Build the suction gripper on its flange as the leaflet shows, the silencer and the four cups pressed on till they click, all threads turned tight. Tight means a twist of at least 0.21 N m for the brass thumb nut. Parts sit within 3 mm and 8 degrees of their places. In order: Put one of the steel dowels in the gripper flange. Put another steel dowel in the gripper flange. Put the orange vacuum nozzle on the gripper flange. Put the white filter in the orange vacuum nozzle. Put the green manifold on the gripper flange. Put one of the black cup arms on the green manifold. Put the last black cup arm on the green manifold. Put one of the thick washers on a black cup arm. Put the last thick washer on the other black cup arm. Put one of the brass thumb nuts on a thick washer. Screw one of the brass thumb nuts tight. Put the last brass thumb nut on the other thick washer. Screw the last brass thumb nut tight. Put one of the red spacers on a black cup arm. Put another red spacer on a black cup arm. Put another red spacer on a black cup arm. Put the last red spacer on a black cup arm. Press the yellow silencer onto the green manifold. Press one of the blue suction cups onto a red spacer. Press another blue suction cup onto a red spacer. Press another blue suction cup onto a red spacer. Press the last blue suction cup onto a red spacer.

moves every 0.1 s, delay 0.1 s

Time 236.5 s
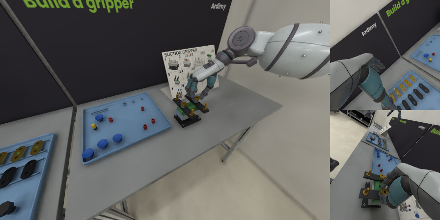C542 R541577360496600499401496489018t521538653i533577654m508577655e654528296 L347521278500600500525500403119t521514652i530370654m506370654e338548176 E485542

hold
hold
R500500500499508500500t501516496i499492498m500493497
R500499500499518500500i499491497m500492496
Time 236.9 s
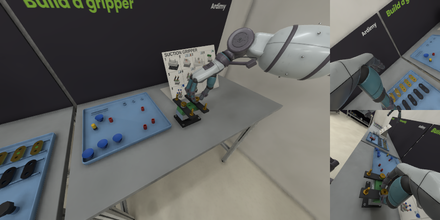C542 R541577360496600498400496494018t521538653i534577655m508576654e655528295 L347521278500600500525500403119t521514652i530370654m506370654e338549176 E485542

R500499499500528500500
R500500499501534500500t501516495
R500499499501536501500e513501479
R500499499501536501500
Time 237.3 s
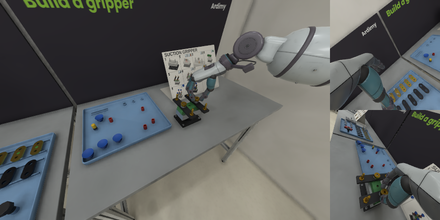C542 R541577360496600500408497540018t521538653i534576654m509577654e660530288 L347522278500600500525500403119t521514652i530370654m506370654e338549176 E485542

R499499499501535501500
R499499499501535501500
R499499499500536500500e498495503
R499499499500537500500
